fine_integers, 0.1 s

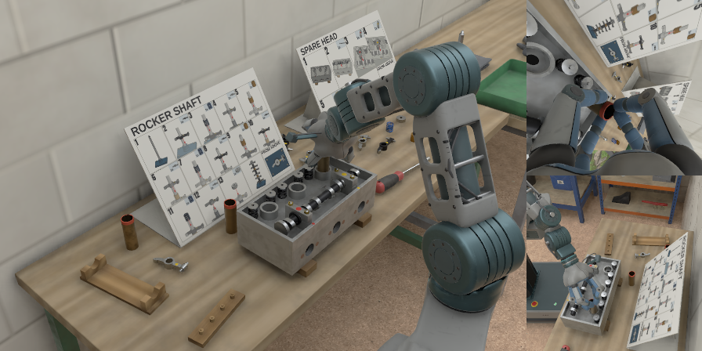R 464 -538 178, 44 -61 -67, -28 -79 54, 21, tips 0 -29 157, 12 0 150, 0 12 149, -30 0 157. Base. Camera 34 570 908, 39 -72 -57, -89 -46 -1
46437,-53803,17770,23997,-1623,6868,2149,0,-2879,15650,1176,0,14953,0,1170,14949,-2954,0,15681,0,0,0

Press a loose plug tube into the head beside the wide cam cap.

46446,-53828,17935,23974,-1613,6888,777,0,-2785,15654,1047,0,14881,0,1051,14878,-2860,0,15685,0,-1,0
